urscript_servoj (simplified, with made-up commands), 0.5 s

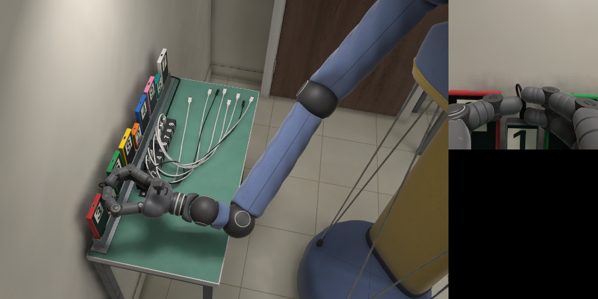R joints 17 13 -40 73 71 -10 109, 894 -327 948, 80 -59 11, -59 -81 -3, 0, tips 0 -13 159, 15 6 160, -15 12 160. Torso joints 929. Base. Camera 896 324 1889, -28 -54 -79, -91 41 4
servoj([0.2924, 0.2257, -0.7039, 1.2732, 1.2381, -0.1685, 1.9022])
rq_move(255)
set_thumb([0.000, -0.013, 0.159])
set_index([0.015, 0.006, 0.160])
set_middle([-0.015, 0.012, 0.160])
set_torso([0.929])
set_base([0.000, 0.000, 0.0000])

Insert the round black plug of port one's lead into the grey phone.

servoj([0.2910, 0.2285, -0.7046, 1.2722, 1.2295, -0.1662, 1.9048])
rq_move(254)
set_thumb([0.000, -0.009, 0.157])
set_index([0.015, 0.003, 0.159])
set_middle([-0.015, 0.008, 0.159])
set_torso([0.928])
